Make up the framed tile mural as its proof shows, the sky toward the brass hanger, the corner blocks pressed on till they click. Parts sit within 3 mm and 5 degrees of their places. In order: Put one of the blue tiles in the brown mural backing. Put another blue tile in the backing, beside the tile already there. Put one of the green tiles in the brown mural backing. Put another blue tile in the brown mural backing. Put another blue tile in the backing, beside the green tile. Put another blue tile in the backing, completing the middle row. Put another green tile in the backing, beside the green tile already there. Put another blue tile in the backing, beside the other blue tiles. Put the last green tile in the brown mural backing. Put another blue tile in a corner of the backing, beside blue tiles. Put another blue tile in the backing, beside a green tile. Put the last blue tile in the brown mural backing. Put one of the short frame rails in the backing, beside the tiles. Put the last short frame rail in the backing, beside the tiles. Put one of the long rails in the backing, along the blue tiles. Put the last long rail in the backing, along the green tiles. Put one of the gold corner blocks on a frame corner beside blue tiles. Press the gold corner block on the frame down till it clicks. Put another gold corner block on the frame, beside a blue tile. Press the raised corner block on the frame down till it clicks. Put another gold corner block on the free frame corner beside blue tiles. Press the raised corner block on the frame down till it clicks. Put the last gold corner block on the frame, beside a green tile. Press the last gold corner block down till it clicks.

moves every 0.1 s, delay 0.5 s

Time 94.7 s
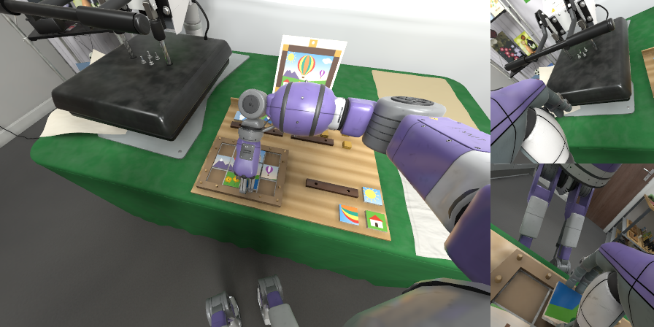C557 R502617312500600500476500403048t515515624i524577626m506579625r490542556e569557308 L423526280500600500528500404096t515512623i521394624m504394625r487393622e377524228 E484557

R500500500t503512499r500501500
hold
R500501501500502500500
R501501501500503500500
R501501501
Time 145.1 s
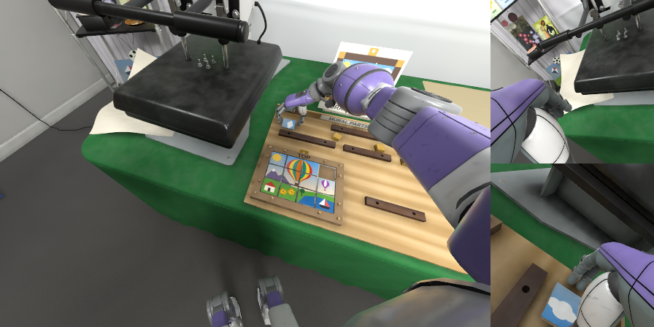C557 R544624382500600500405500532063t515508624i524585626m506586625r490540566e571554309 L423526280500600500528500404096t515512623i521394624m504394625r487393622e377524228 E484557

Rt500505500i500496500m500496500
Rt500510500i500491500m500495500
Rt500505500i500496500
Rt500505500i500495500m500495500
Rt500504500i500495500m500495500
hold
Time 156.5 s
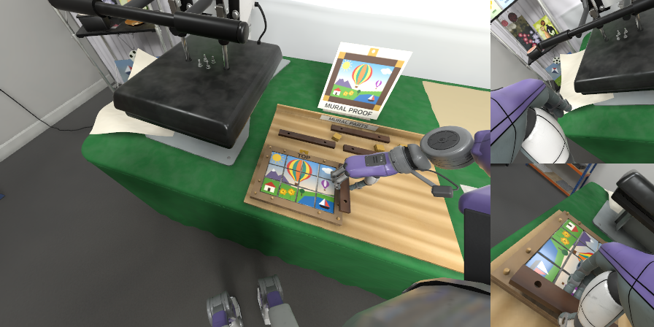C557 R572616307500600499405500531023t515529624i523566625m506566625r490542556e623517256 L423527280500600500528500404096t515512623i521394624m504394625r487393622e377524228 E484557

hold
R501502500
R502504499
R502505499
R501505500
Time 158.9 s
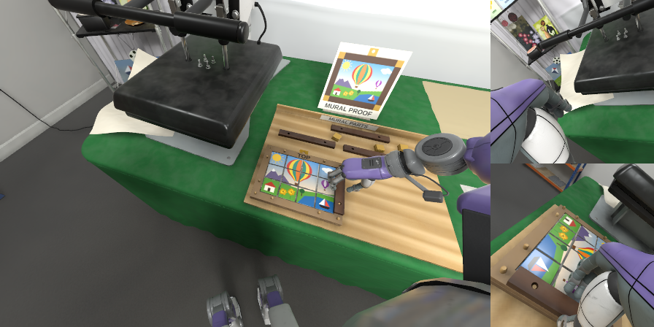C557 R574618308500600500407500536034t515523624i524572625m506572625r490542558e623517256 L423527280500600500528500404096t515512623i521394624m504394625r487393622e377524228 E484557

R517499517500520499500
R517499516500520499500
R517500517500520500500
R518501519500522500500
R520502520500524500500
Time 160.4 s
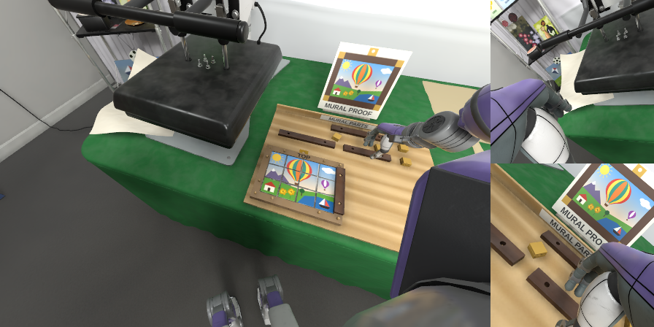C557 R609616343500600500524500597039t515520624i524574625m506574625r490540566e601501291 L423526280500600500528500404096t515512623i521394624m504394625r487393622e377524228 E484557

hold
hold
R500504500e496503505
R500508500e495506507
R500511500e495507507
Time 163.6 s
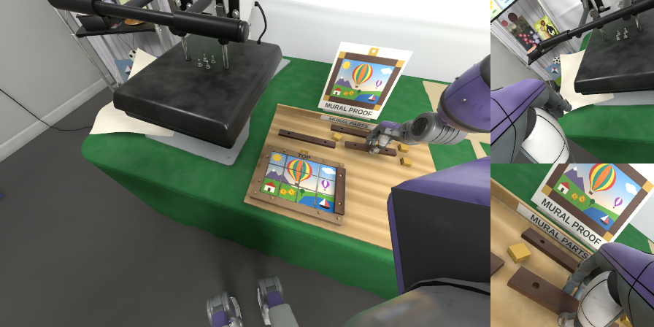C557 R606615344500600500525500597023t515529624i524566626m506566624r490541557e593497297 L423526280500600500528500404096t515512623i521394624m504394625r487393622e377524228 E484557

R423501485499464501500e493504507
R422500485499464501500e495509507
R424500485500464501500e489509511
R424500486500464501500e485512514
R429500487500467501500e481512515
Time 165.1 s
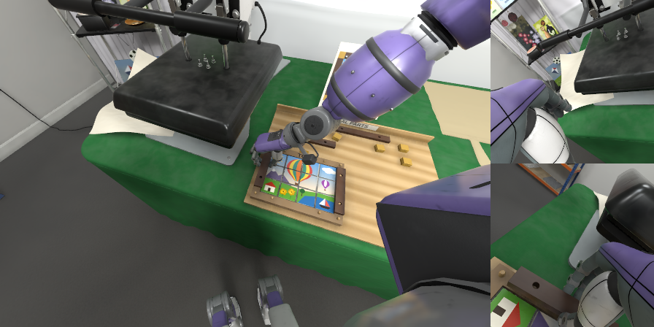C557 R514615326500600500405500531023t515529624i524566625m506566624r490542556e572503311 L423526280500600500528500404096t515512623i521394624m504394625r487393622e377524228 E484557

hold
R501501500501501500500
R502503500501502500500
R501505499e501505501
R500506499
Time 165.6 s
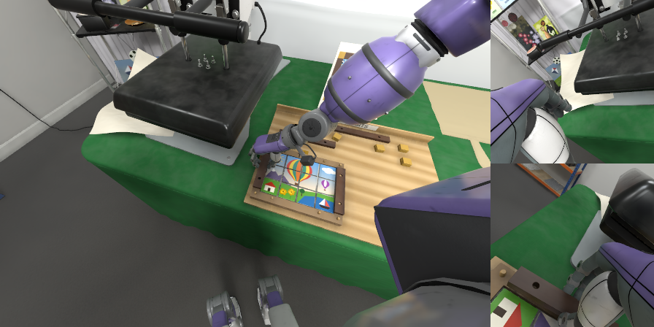C557 R514617326500600499405500531023t515529624i524566625m506566624r490542556e573505311 L423527280500600500528500404096t515512623i521394624m504394625r487393622e377524228 E484557

R500505500t501513497m501495499r500501499
R500505500
R500503500
R500502500
hold
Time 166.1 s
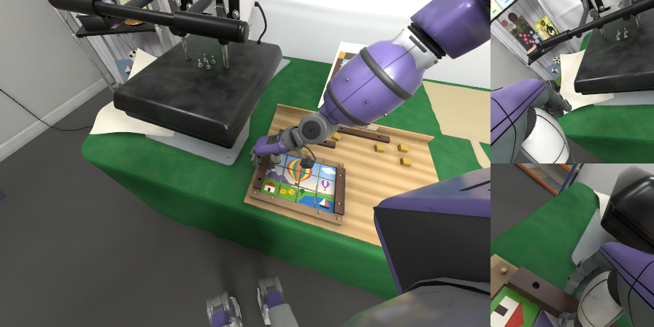C557 R514619326500600500406500533023t515529624i524566625m506566624r490542556e572506312 L423527280500600500528500404096t515512623i521394624m504394625r487393622e377524228 E484557

hold
Rt501510498i499495499m499496499
Rt500503499i500498499m500499499
R500500500t500499500i500501500m500501500
R500498500t500499500i500501500m500501500
R500487500t500498500i500502500m500502500
R501475500t500498500i500502500m500503500
R504464499t500494500i500506500m500506500r500499502
R510458498t500489500i500511500m500510500r500499505
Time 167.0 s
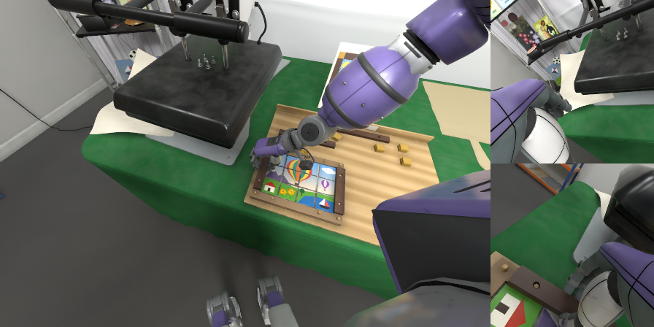C557 R514620326500600500406500533024t514527624i524566625m507567625r490543555e572507312 L423527280500600500528500404096t515512623i521394624m504394625r487393622e377524228 E484557

R524459496t501485500i500515500m500514500r500498507
R540465493t501487500i500512500m500512500r500498507
R554477490r500499505
R563487488r500499503e570517440
R560496488r500500502e556521443
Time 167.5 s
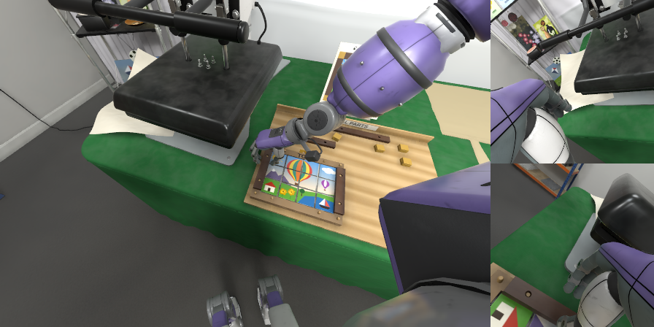C557 R516606326500600501406500533037t514521624i524573625m507574625r490542557e577496306 L423527280500600500528500404096t515512623i521394624m504394625r487393622e377524228 E484557

R553499489
R550501490499500499500
R551501490
R553501490
R559500489
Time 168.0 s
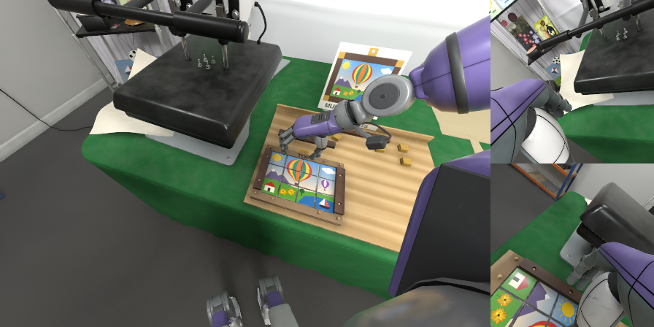C557 R542595321499600501406499533062t515508624i524585625m507586625r490540565e608498280 L423526280500600500528500404096t515512623i521394624m504394625r487393622e377524228 E484557

R565500488
R564500489e506500470
R555501490e506508475
R541501492e504507483
R523501495
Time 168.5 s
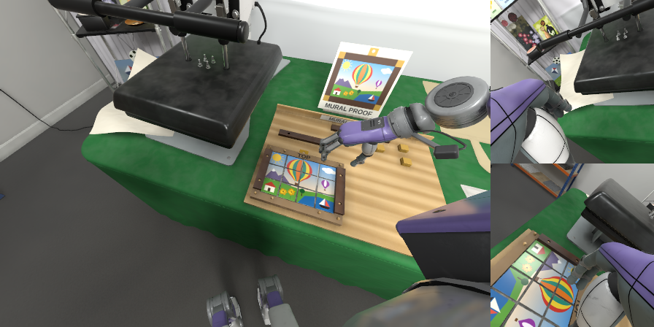C557 R569595316499600500406499533062t515508624i524585625m507586625r490540566e619502259 L423527280500600500528500404096t515512623i521394624m504394625r487393622e377524228 E484557

R510500498
R504500500
hold
hold
hold
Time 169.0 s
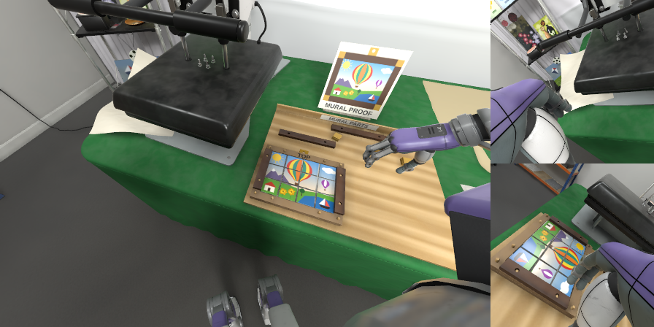C557 R593595311499600500406499533062t515508624i524585625m507586625r490540566e622504247 L423526280500600500528500404096t515512623i521394624m504394625r487393622e377524228 E484557

R499500500
R496501500498499500500
R490502500496497500500
R484504499494496499500
R479506498493495499500
R474507497491493498500e501514517
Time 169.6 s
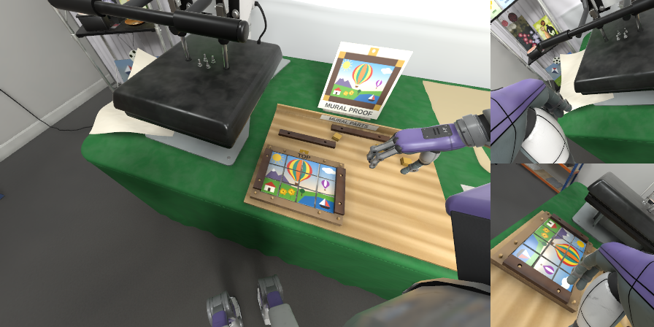C557 R594595311500600500406500533062t515508624i524585625m507586625r490540566e622504247 L423526280500600500528500404096t515512623i521394624m504394625r487393622e377524228 E484557

R470508497489493496500
R469509498489494494500
R468511498490495492500
R469510500492496491500
R470510502494499489500
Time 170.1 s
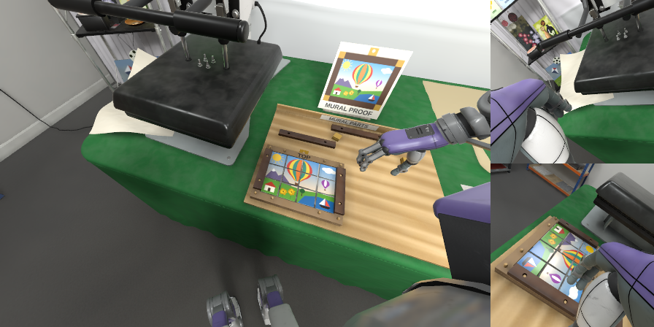C557 R585598310502599489403505525062t515508624i524585625m507586625r490540566e622507254 L423526280500600500528500404096t515512623i521394624m504394625r487393622e377524228 E484557

R472509506497504488500
R474508511500509487500
R476506516504515488500e493534513
R480504520508521489500e493541505 Le500501502
R485502522510526491500e493544499
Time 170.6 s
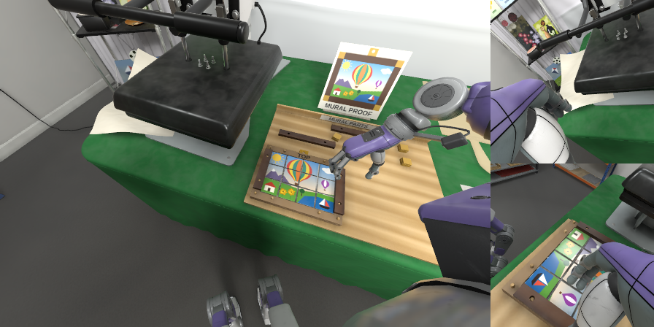C557 R570603309518595473404523515062t515508624i524585625m507586625r490540566e621521265 L423527280500600500528500404096t515512623i521394624m504394625r487393622e377524228 E484557

R490497526513532494500e492541495
R496493529514536496500e492538492
R503491528515539499500e492536488
R511489527516541501500e492533485
R517488523515541502500e493529483
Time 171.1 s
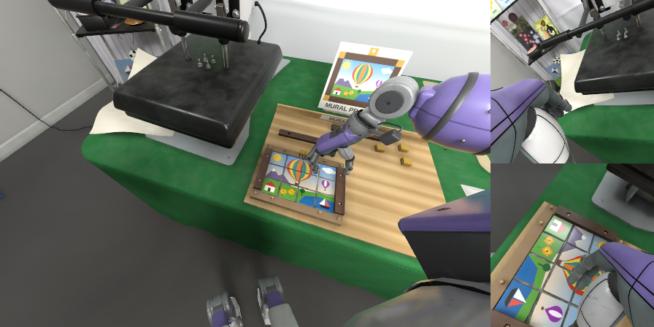C557 R559606317529592473419539544062t515508624i524585625m507586625r490540566e617541270 L423526280500600500528500404096t515512623i521394624m504394625r487393622e377524228 E484557

R523487520514540503500e493526482
R526488515513537504500e493523482
R527489511512532504500e494519483
R525490507511528503500
R522492504508522502500
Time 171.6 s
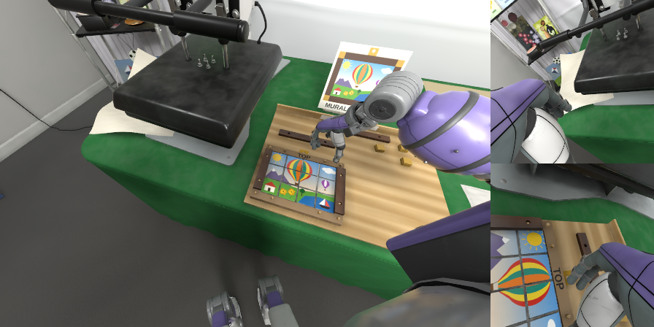C557 R561601330514597481470522593062t515508624i524585625m507586625r490540566e613559263 L423526280500600500528500404096t515512623i521394624m504394625r487393622e377524228 E484557

R516495502506515501500
R509497502503509501500
R503499501501504500500
hold
R500500500
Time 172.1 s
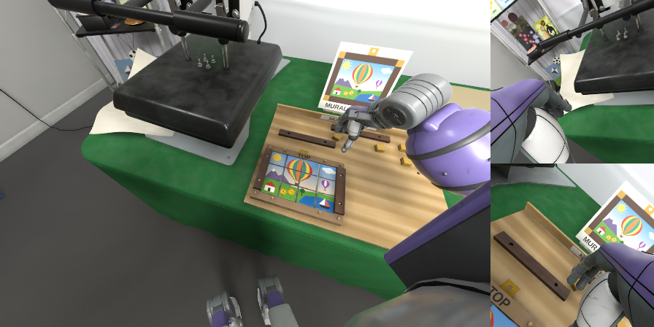C557 R574596336501600497524503597062t515508624i524585625m507586625r490540566e610568255 L423526280500600500528500404096t515512623i521394624m504394625r487393622e377524228 E484557

hold
R499500501t500504500i500497500m499497500
R494501508t500509500i500492500m499492500
R488503518t500502500i500499500m500499500
R479509531t500506500i500498500m500498500r500500499
R472515541t500501500i500497500m500498500r500499500
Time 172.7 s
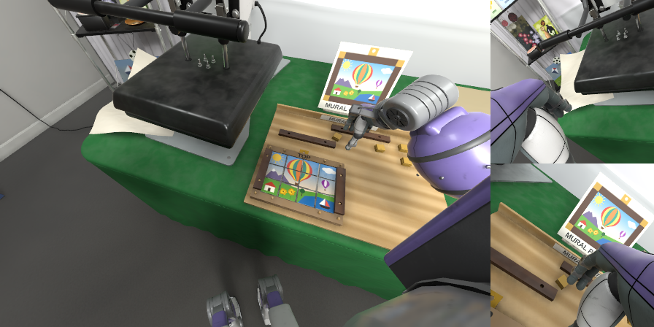C557 R576595337500600500532500595062t515508624i524585625m507586625r490540566e610569254 L423526280500600500528500404096t515512623i521394624m504394625r487393622e377524228 E484557

R468521546501499500500t500504500i500495500m500495500
R469526544t500504500i500495500m500495500r500500501
R477535532i500496500m500495500
R487539518t500504500m500498500r500501500
R494537507t499500500m500498500
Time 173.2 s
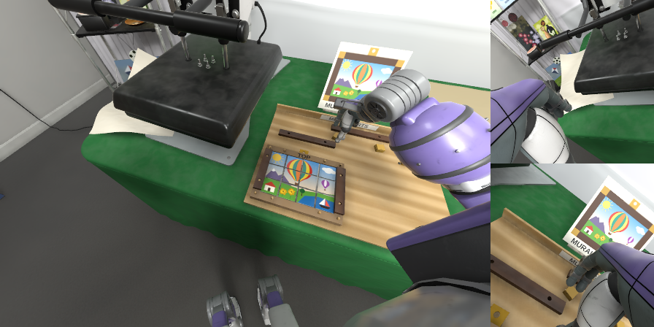C557 R568599348500600499532501595050t515515624i524580626m506581625r490540565e604571267 L423526280500600500528500404096t515512623i521394624m504394625r487393622e377524228 E484557

R498527501t500503500i500497500m500498500
R500516499t499500500i499500500m500499500
Ri500501500
R500501500t500499500
hold
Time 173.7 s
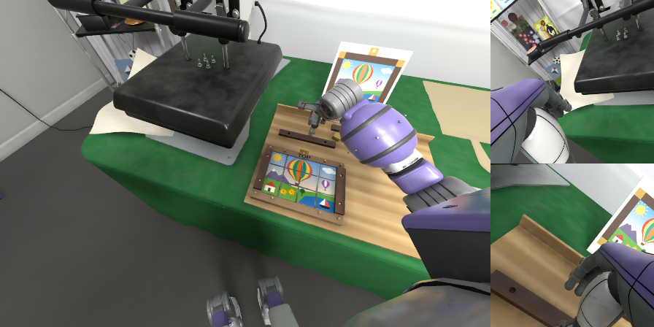C557 R559615362500600500531500595040t515520624i524574626m506575625r490541566e591579276 L423526280500600500528500404096t515512623i521394624m504394625r487393622e377524228 E484557

hold
R500504500
R500508501
R499511500
R500509500
R500507500
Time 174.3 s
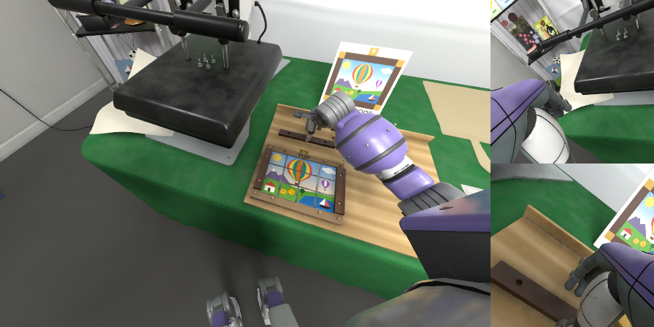C557 R559619362500600500531500595040t515520624i524574626m506574625r490541566e591580275 L423526280500600500528500404096t515512623i521394624m504394625r487393622e377524228 E484557

R500504501
hold
R500501500
hold
hold
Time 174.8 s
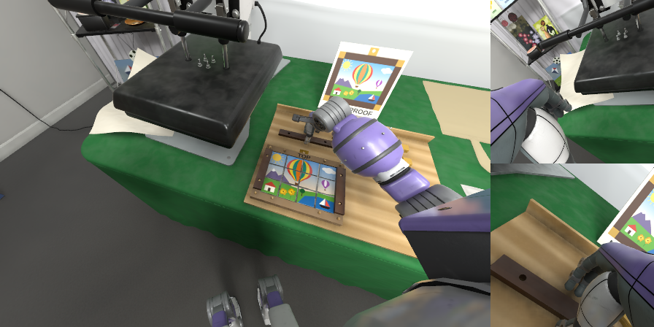C557 R558624362500600500531500595040t515520624i524574626m506574625r490541566e590581274 L423526280500600500528500404096t515512623i521394624m504394625r487393622e377524228 E484557

Rt500503500i500497500m500497500
Rt500508500i500491500m500492500
Rt500503500i500496500m500497500
Rt500506499i499497499m500498499r500500499
Rt500501500i500497500m500498500r500499500
Rt500504500i500495500m500496500
Rr500500501
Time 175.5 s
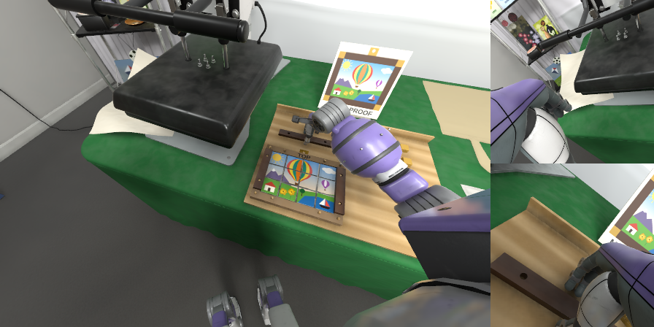C557 R558624362500600500531500595037t515521624i524573626m506572625r490541566e589581274 L423526280500600500528500404096t515512623i521394624m504394625r487393622e377524228 E484557

Rt500499500i500501500m500495500
Rt500505499i500497499m500499499r500500499
Rt501511497i499495498m500497498r500500497
R500499500t501516496i499492498m500496498
R500493500t501514496i499493498m500495498r500500497
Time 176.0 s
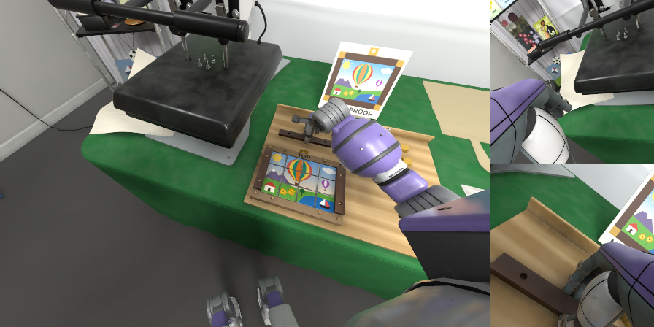C557 R558624362500600500531500595025t515526625i524566626m506566625r490540566e589581274 L423526280500600500528500404096t515512623i521394624m504394625r487393622e377524228 E484557

R500487500m500494498r500500497
R499482497
R498480491i499492498r500500497
R492482473r500500497
R486487455e514499479
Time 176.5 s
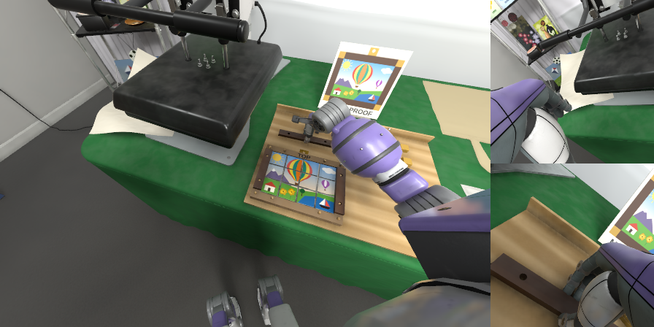C557 R558623362500600500531500595023t515528624i524565625m506566625r490540563e590581274 L423526280500600500528500404096t515512623i521394624m504394625r487393622e377524228 E484557

R484494448t502513497r500501498
R485500453
R490505470
R496506488i499493498r500501498
R499506498
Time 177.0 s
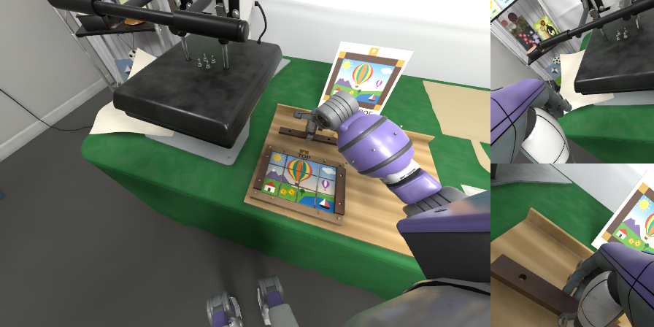C557 R555615352500600501531499595022t515528624i524565625m507566625r490540559e594580270 L423526280500600500528500404096t515512623i521394624m504394625r487393622e377524228 E484557

R500506500
Rr499501499
hold
hold
R500502499500501500500
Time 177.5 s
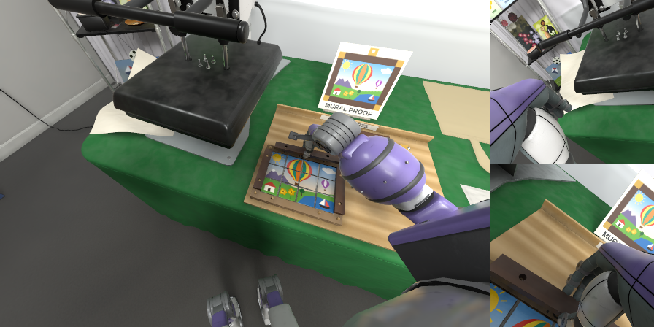C557 R551616339500600500531500595022t515528624i524565625m507566625r490542556e596582262 L423527280500600500528500404096t515512623i521394624m504394625r487393622e377524228 E484557

R499504499500502500500
R499505499
R500505500
R501505500
R500505500
R500504500
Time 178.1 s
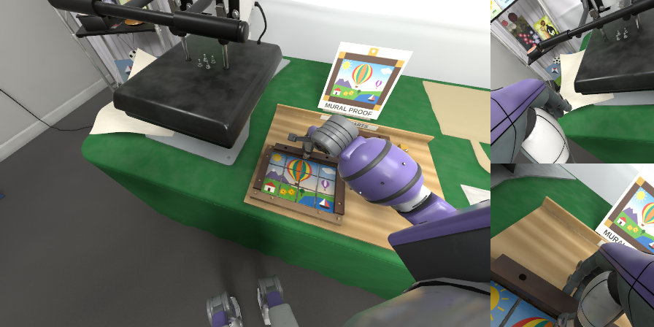C557 R551618339500600500533500595022t515528624i524565625m507566625r489543555e595582262 L423527280500600500528500404096t515512623i521394624m504394625r487393622e377524228 E484557

hold
hold
Rt502510498i499495499m499496499
R500500500t501503500i500498500m500499500
Rt500499500i500501500m500501500
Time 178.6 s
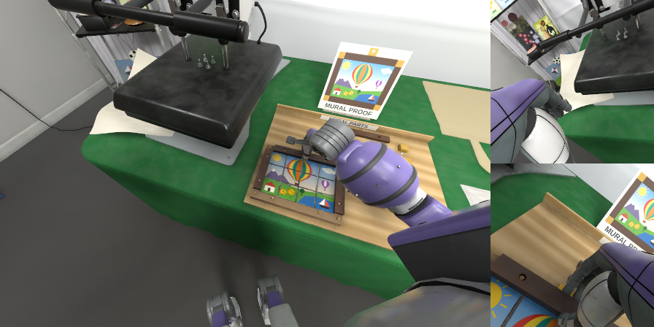C557 R551620339500600500533500594022t515528624i524565625m507566625r489543555e595583261 L423527280500600500528500404096t515512623i521394624m504394625r487393622e377524228 E484557

R500499500t500499500i500501500
R500497500500500501500t500498500i500502500m500502500
R501493500t500498500i500502500m500502500
R504491501499500502500t500495500i500506500m500506500r500499502
R510490503499500503500t500494500i500506500r500499505
R524490507499500503500r501498508
R540491510499501503500m500502500r501498506
R554494514499501503500r500499505
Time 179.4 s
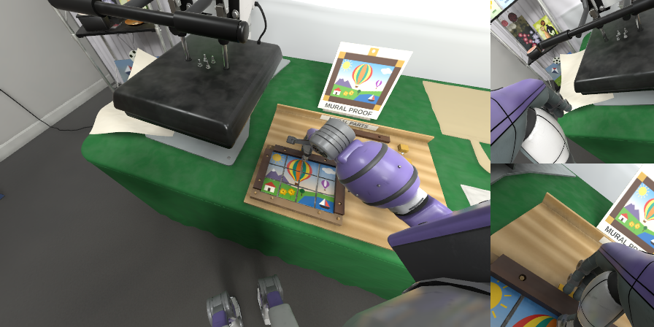C557 R551619339499600500533500594028t515525624i524568626m506568625r489543555e595583261 L423527280500600500528500404096t515512623i521394624m504394625r487393622e377524228 E484557

R563497516499501504500r500500503e528471489
R567499517498500504500e524473490
R567499517498501504500e517478494
R566500517499501504500r500500501e512482499
R567500517499501504500
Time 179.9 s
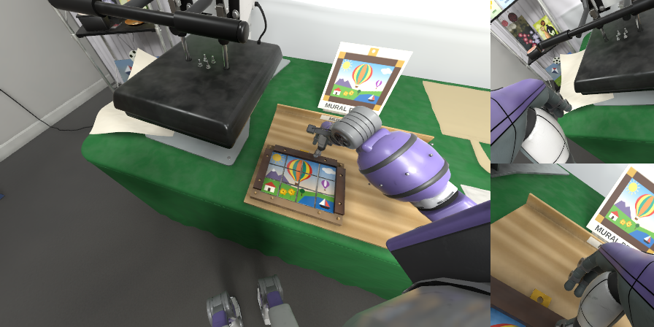C557 R566614343494600498533504594039t515520624i524574626m506574625r490540563e604575259 L423527280500600500528500404096t515512623i521394624m504394625r487393622e377524228 E484557

R565501517499501504500
R563502517499501504500
R554504514499501504500
R541506510499500504500
R524507506499500503500
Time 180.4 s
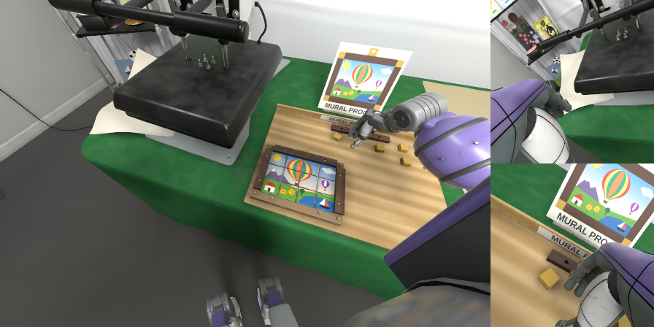C557 R601614351486599495534510594039t515519624i524574626m506574625r490540566e613563257 L423526280500600500528500404096t515512623i521394624m504394625r487393622e377524228 E484557

R510507503499500502500
R503507500
R501505500
R500503500
hold
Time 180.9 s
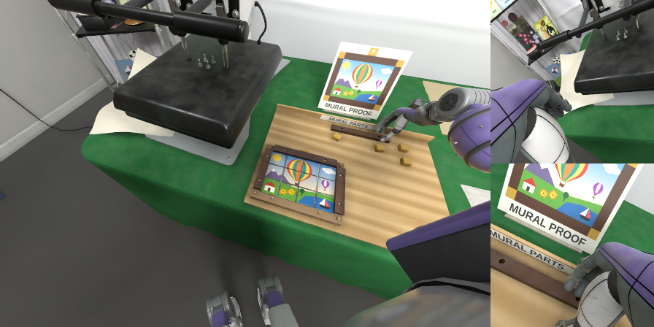C557 R625616358478597493533514593039t515519624i524574626m506574625r490540566e612559266 L423526280500600500528500404096t515512623i521394624m504394625r487393622e377524228 E484557

hold
R500504500
R500508500
R500509500
R500507500
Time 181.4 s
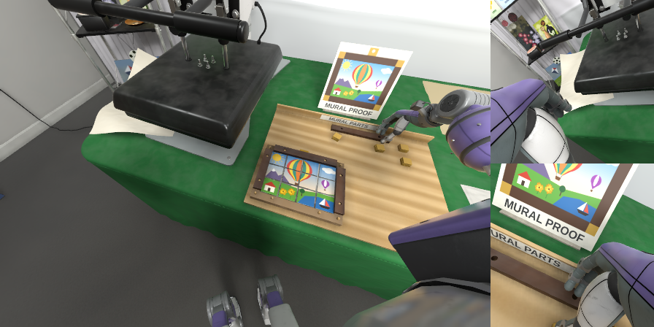C557 R626618358477597493533515593039t515519624i524574626m506574625r490540566e611560267 L423526280500600500528500404096t515512623i521394624m504394625r487393622e377524228 E484557

R500504498
R499501496
R498501492
R496501490
R496501488
R496501489m500499501
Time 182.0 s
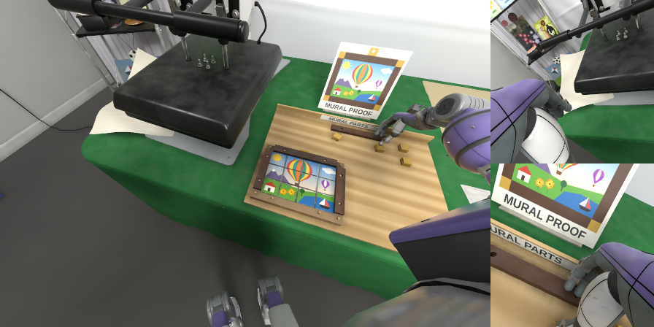C557 R626621358477597493533515593039t515519624i524574626m506574625r490540566e610562267 L423526280500600500528500404096t515512623i521394624m504394625r487393622e377524228 E484557

R497501491
R498501494
R499500496m499498500
R499497499m499497500
R500493500
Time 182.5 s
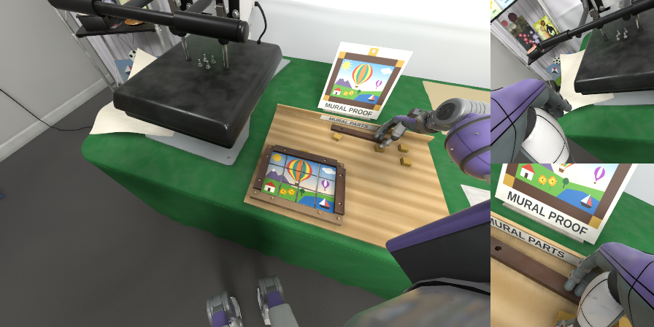C557 R624621354477597493533514593040t515519624i524574626m507575625r490540566e613562261 L423526280500600500528500404096t515512623i521394624m504394625r487393622e377524228 E484557

R499490502m500499499
R493494506501501497500
R486498513502502493500m500501500
R478502520503502489500
R474503525504503486500
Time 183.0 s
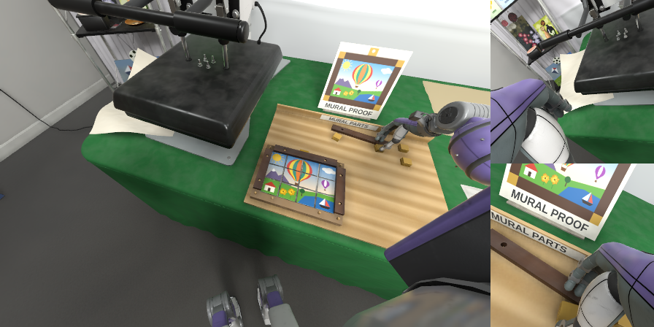C557 R624620352477597493533515593039t515519624i524574626m506574626r490540566e613561260 L423526280500600500528500404096t515512623i521394624m504394625r487393622e377524228 E484557

R476503523504502487500
R481502517504502490500
R490501509
hold
hold
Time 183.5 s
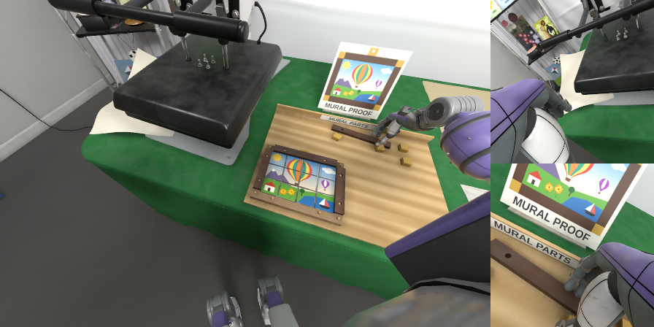C557 R617619358488599496537508593039t515519624i524574626m506574626r490540566e611562263 L423526280500600500528500404096t515512623i521394624m504394625r487393622e377524228 E484557

R500500500
hold
R501501503500503500500
R502502505500506500500
R501505504
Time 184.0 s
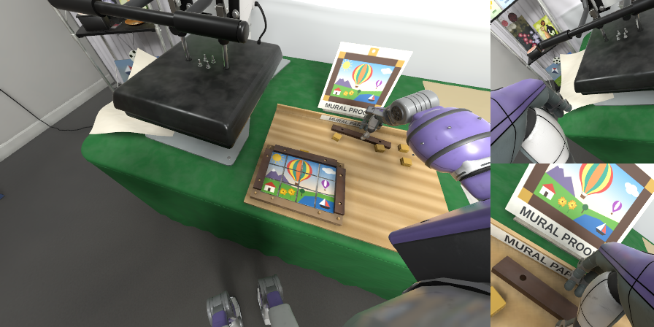C557 R611619364500600500540500592039t515519624i524574626m506574626r490540566e608565267 L423526280500600500528500404096t515512623i521394624m504394625r487393622e377524228 E484557

R501507501
R500509500
R500508500
R500507500
R500505500
hold
